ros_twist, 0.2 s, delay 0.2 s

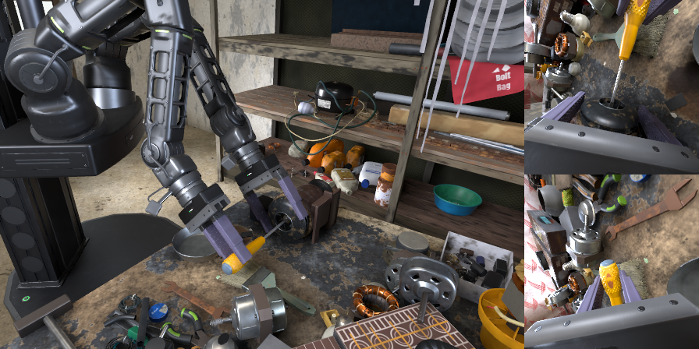R 449 -437 57, 56 -49 -67, -48 46 -74, 31. L 557 -318 61, 47 -46 -76, -56 51 -65, 103. Camera 439 -936 496, 9 89 -45, 100 -9 2

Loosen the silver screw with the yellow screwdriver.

right_twist: {linear: {x: -0.002, y: 0.002, z: 0.002}, angular: {x: -0.20, y: -0.24, z: 0.00}}
right_gripper: {position: 0.000}
left_twist: {linear: {x: 0.000, y: 0.000, z: 0.000}, angular: {x: 0.00, y: 0.00, z: 0.00}}
left_gripper: {position: 0.094}
